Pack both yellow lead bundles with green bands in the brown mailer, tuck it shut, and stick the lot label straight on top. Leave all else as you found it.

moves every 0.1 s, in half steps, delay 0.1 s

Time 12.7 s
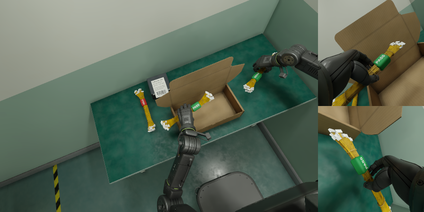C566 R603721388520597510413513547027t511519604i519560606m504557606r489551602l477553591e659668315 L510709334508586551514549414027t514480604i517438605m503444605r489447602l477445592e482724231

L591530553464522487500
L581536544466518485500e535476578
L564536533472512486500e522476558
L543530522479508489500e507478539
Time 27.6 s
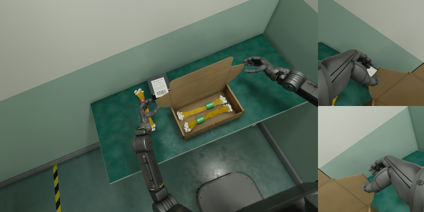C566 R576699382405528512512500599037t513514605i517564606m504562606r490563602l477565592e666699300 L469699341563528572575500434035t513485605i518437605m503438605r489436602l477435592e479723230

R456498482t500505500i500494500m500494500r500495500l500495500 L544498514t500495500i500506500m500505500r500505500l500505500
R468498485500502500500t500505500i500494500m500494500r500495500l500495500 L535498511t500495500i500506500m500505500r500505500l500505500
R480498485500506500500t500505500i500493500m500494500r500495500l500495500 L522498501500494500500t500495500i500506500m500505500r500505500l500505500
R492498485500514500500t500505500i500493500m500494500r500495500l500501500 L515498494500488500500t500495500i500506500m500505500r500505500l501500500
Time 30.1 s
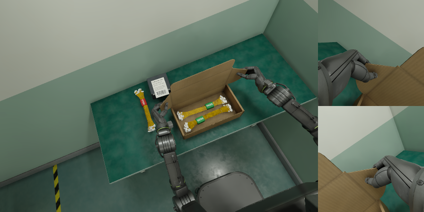C566 R569699374413528541542499591000t513531604i517542604m504544606r489547603l477558592e649721291 L479699340536528589593500463001t513472605i517460605m504458604r489457603l477442592e501733233

R488502460500546502500 L529500480500456500500e562514507
R480502455500546500500 L539502481500458500500e559512508
R470502453500542500500 L547502484502464500500e551508509
R462502454500534500500e403532470 L552502491502470500500e539504510
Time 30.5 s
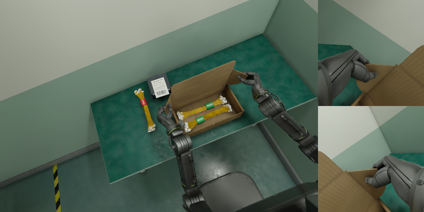C566 R568700369426528562564499577000t513532604i517542604m504544605r490546602l477558592e635729285 L484700337513528595599500487000t513470604i517460605m504457604r489457603l477442592e511736234

R459502460500524502500 L547500497502478500500t502483493i500503498m500503498r501505497e523500511
R464500471500514502500 L538500499i500505497e507498511
R473500480 L526498502500494500500e497496508
R484498488500502500500t500514495i499490496 Lt501484494i500506497r500501499l500501500
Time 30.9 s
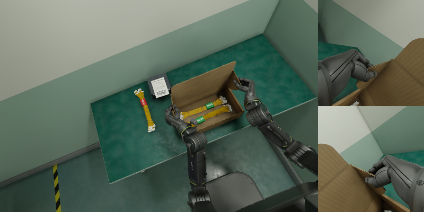C566 R563700363436527572575500567000t514532604i518544605m504544605r490543601l477558592e624732282 L490700336500527596600500499000t514469604i518458605m504458603r490459602l477442592e513736235

L510498501
Rt499512495i499489496m500492496
R493500495
hold
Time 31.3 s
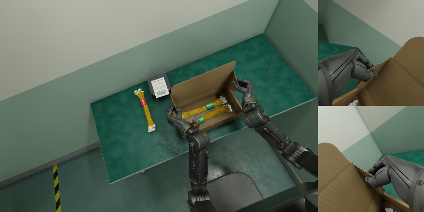C566 R562700363437527573576500565000t513533603i517546606m503545606r490543601l477558592e623732282 L490700336499527596600500501000t514468604i518457606m504457603r489459601l477443592e513736235

hold
R495504489 L509502495502504500500e493502495
R498508484502496502500 L512506490504504499500t499485494i499507496l500501500e484504484
R502516472505496507500 L517514478508504499500e475506466
R505524462511498510500t499511496i500488495 L521520469514504500500e467508449
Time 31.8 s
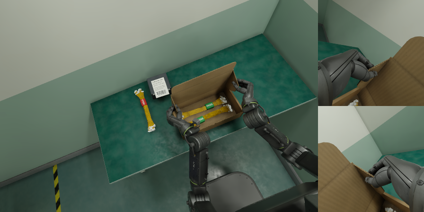C566 R563700362437526573576500565000t513533603i517546606m503545606r490543601l477558592e625733280 L491701335499526597600500501000t514468604i518457606m504457604r489459601l477443592e511736232

R510532457514498512500 L521528463518504501500e465508434
R510538455516498514500 L520536458522504499500i499508496m500505497r500501500l501502500e468508427
R512540457516496514500 L520540460522504499500e482508427
R510540461516496514500 L517542464520504499500e498508431
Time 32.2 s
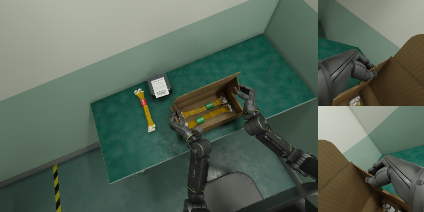C566 R565705356436515575576500565000t513532604i519545606m503545606r490543601l477558592e630737270 L493705329499515599600500501000t513468604i519456606m504456604r489458602l477444592e507738221

R506534471512496512500 L516534472516504498500e508506447
R503528478509496509500t500511496i498487494m501491495 L513528480512504500500t500486494i498508496r501504498l500502499
R500516486
hold
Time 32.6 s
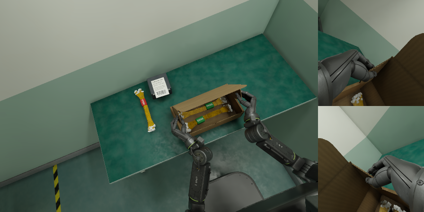C566 R567710351435505576576500565000t512532604i520544605m503545606r490543601l477558592e634738264 L495709324500505600600500500000t512468604i518456606m504456604r489457603l476446592e508739213

Rt501512496i497489496
hold
R495500495i496487495
hold
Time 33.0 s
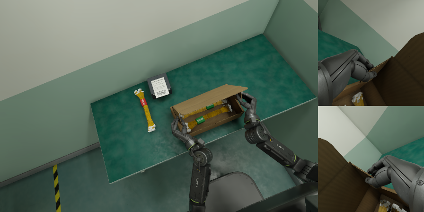C566 R567710351435505576576500565000t512532604i519544606m503545606r490543601l477558592e634738263 L495710324500505600600501500000t512468604i517456606m504456604r489457602l476447591e508739213

Lt501493498i500504499m500503499r500502499
Lt501500500i500499500m500500501r500500501
Lt500501500m500499500r500499500l500499500
Rt502511496i500487494 Lt500502500i499499501m500498500r500498500l500498500
Li499498500m500498499r500497500l500497500
